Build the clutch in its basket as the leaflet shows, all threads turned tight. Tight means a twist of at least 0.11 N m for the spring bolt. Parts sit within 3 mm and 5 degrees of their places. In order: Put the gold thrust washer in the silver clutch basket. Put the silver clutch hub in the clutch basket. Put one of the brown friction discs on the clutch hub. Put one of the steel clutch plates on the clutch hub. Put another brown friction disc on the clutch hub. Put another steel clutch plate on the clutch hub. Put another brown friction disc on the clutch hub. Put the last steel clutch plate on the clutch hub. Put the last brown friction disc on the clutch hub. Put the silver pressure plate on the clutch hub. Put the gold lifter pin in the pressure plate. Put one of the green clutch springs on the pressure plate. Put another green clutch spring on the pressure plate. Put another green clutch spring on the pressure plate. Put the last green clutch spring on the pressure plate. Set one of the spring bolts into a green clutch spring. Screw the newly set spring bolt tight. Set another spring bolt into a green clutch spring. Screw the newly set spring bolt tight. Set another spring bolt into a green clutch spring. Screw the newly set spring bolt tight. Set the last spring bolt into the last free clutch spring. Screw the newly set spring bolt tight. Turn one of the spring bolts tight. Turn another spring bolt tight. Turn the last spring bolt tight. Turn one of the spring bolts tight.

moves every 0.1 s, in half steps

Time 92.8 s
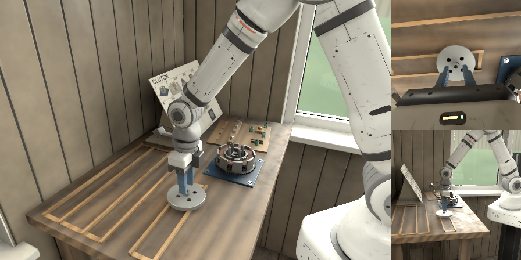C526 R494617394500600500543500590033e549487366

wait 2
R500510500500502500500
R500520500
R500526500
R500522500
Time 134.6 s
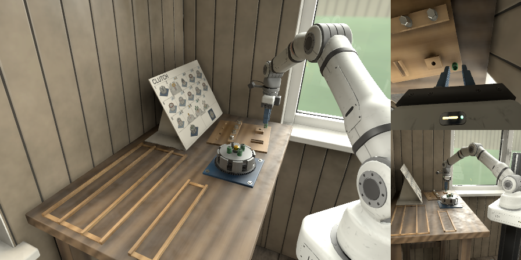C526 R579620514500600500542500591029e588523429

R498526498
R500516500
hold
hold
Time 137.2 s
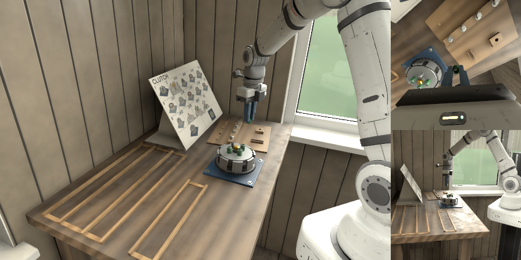C526 R550597469500600501577500564015e577489394

R441472412498524500500
R441472414498524500500
R441478414498524500500
R443488416500524502500
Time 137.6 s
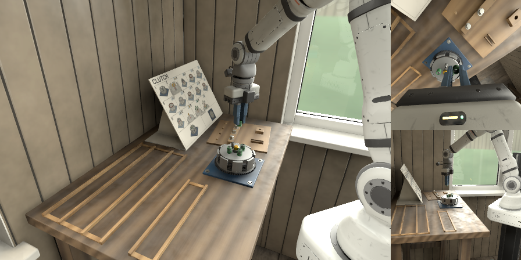C526 R538592451501600500587499550015e575483381

R459518439500518502500
R478542467
R492540488498504500500
R498520498
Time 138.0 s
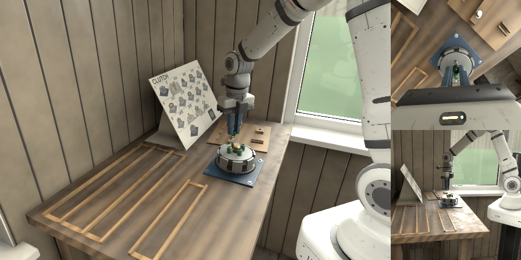C526 R532598442501600500591500542015e572483379

R500506500
hold
R500500500
hold
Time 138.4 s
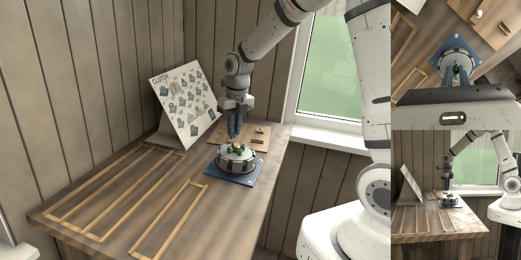C526 R532598442500600500591500542015e572483379

hold
hold
hold
R500512500
R500524500
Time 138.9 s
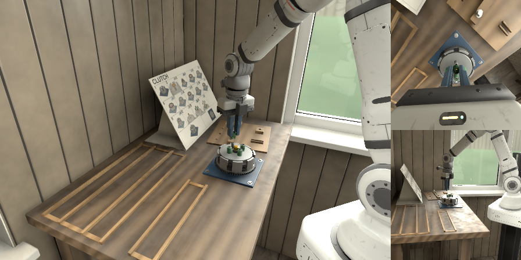C526 R532600442500600500591500542015e572483379

R502530500
R502528500
R500526498
R500522500
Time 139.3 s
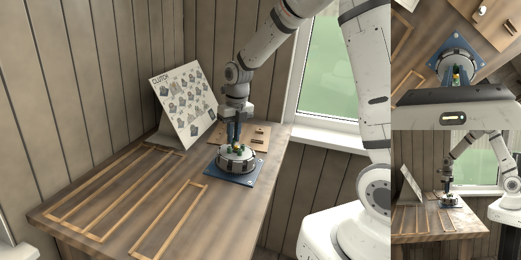C526 R532606442500600500591500542015e570485382

R500514500
hold
hold
hold
R500504500
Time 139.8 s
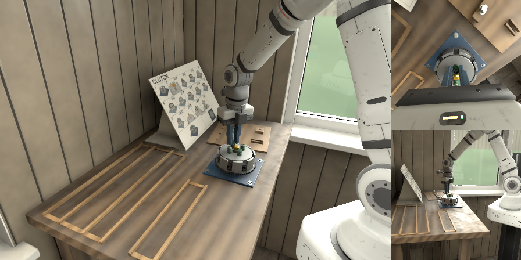C526 R532607442500600500591500542015e570485383

R500510500
R500510500
R500506500500500500510
R500500498500500500508
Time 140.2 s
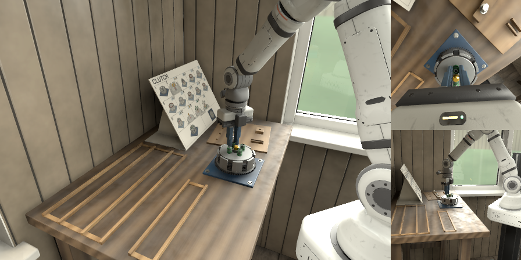C526 R532609442500600500591500542019e569486384

hold
hold
R500500500
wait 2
R500478502
R500458508
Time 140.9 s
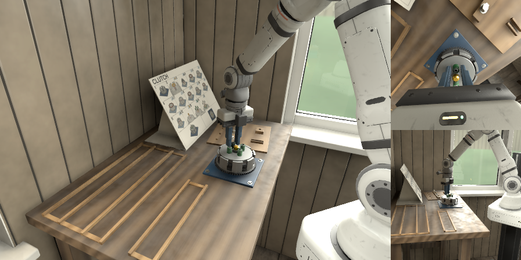C526 R532607442501600500591500542023e569486383

R504454533500506502500
R508468565500512500500
R512492588500516500500
R512510596500518500500
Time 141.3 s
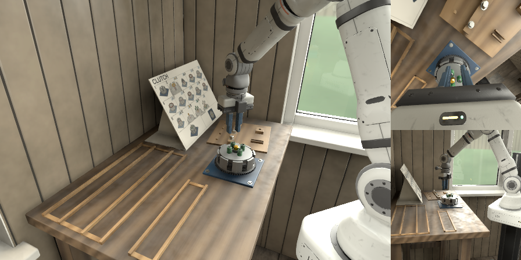C526 R533600451500600500593500537023e571487387

R514520596500518500500
R512524598500518500500
R511534592502516500500
R509544579502514500500
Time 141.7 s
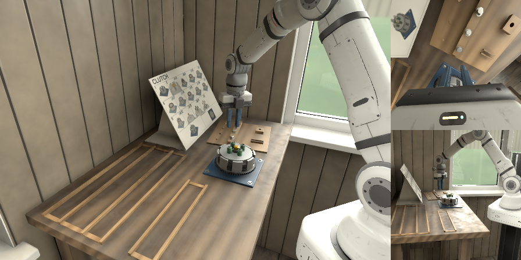C526 R536606473500600499597500524023e569496401

R507554550502510500500
R504556523
R501540506
R500520500
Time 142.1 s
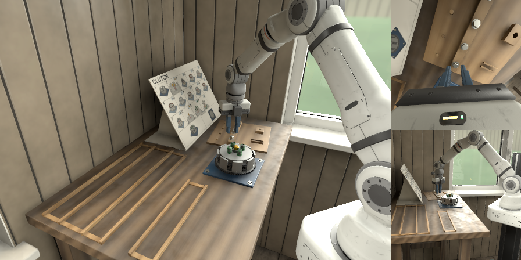C526 R537616479500600500598500519023e567503409

hold
hold
R500500500
hold
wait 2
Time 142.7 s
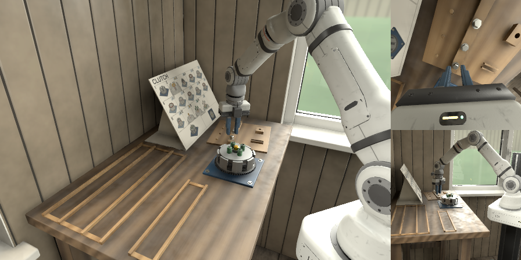C526 R537617480500600500598500519023e567504409

R500510500
R498522500
R498526500
R498522500
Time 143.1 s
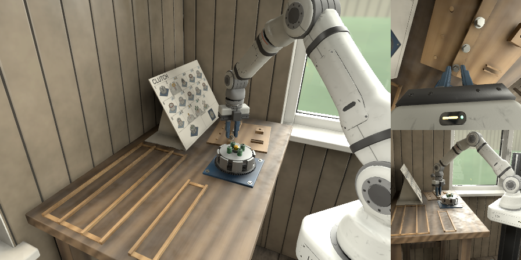C526 R536621480500600500598500519023e567505410

R500512500
hold
hold
R500500500500500500477
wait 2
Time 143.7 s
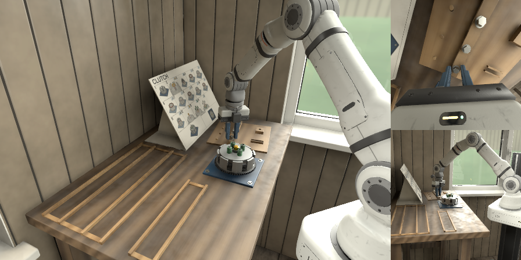C526 R536622479500600500598500519023e566506411

hold
hold
hold
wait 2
R500470498500494500500
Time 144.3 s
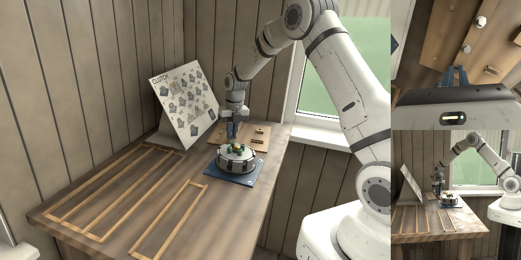C526 R536622479500600500598500519013e566506411

R500442492500482500500
R498428479500448500500
R497440465498414498500
R494454458498396498500
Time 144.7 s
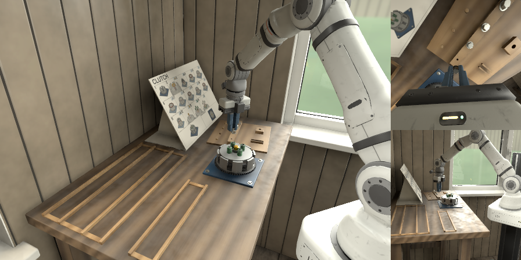C526 R536611477499600500590500543013e568499404

R494464454500392498500
R494470456500392500500
R494472456500392500500
R494474458498392500500
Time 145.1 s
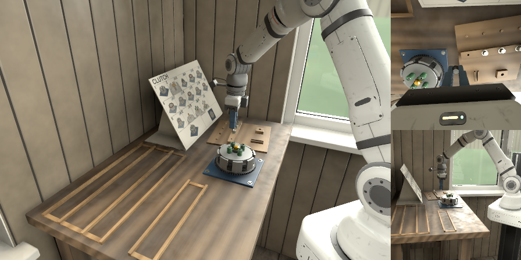C526 R535603467500600500527500596013e569493396

R494472456498390500500
R496472457500390500500
R496472457500392500500
R494472456500392500500
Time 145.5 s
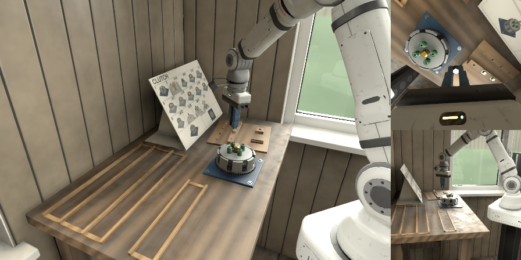C526 R534598458500600500453500588013e571488388

R494474458500392498500
R494472458500392500500
R496472457498392500500
R494478456498392500500
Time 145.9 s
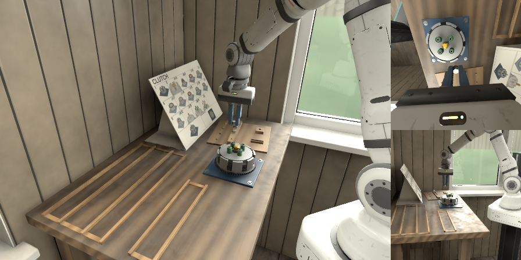C526 R533593450500600500408500540013e573483381

R496490458500394500500
R496516467500416500500
R496538477500442500500
R498536489500470500500
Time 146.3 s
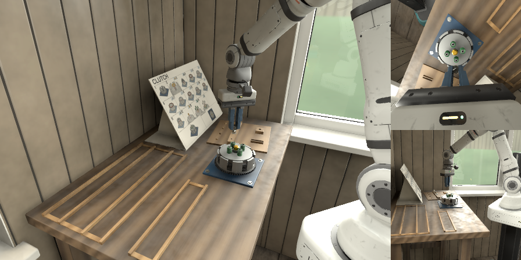C526 R532594442500600500404500472013e573482377

R501520496
R502504500500498500500
R500502502
hold
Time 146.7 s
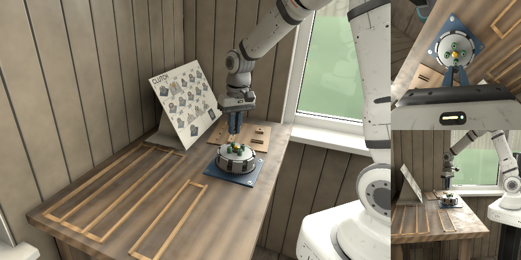C526 R532597442500600500406500467013e573483378

hold
hold
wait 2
R500514498
R500526498
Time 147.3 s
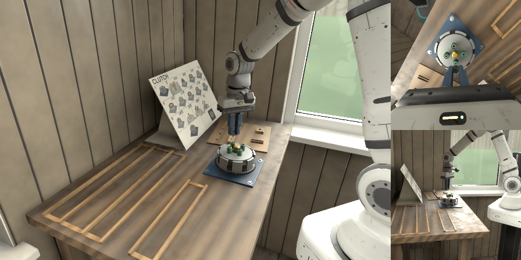C526 R532599442500600500406500467013e572483379

R500528498
R500520500
R500514500
R500512500
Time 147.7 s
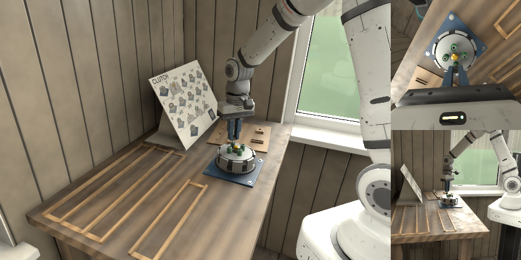C526 R532603442500600500406500467013e571484381

R500508500
hold
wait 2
R500502500
R500506500
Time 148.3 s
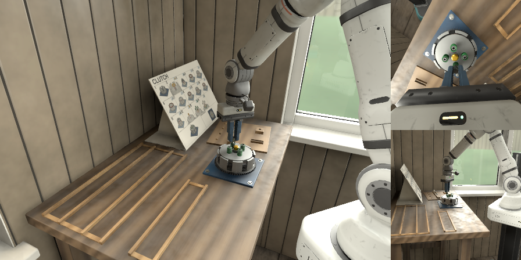C526 R532604442500600500406500467013e571484381

R500506500
R500504500500508500500
R500502500500546500500
R500502500500588500500
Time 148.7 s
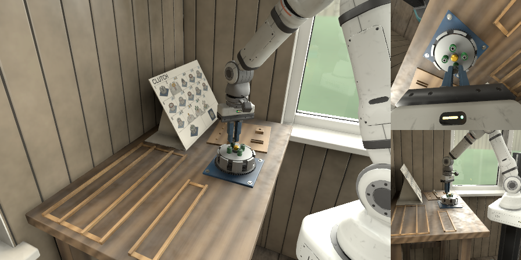C526 R532605442500600500402500478013e570485382

R500502500500614500500
R500502500500620500500
R500502498500620500500
R500500498500620500500
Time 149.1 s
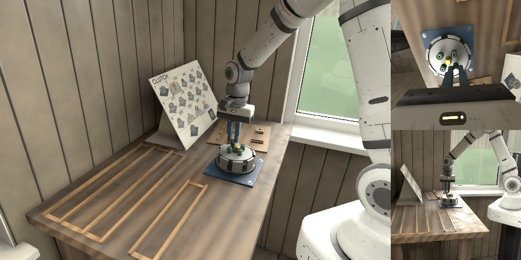C526 R532605442500600500417500556013e570485382

R500500498500620500500
R500500498500620500500
R500500498500620500500
R500502498500620500500
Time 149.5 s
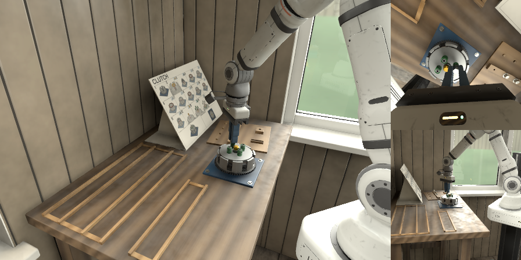C526 R532605442500600500486500599013e570485382

R500500498500618500500
R500500498500618500500
R500500498500618500500
R500500498500620500500
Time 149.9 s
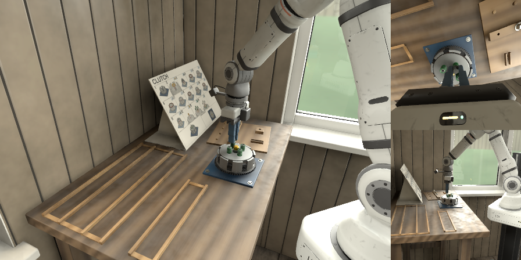C526 R532605442500600500556500583013e570485382

R500500498500620500500
R500500498500618500500
R498500498500618502500
R498500498500618502500
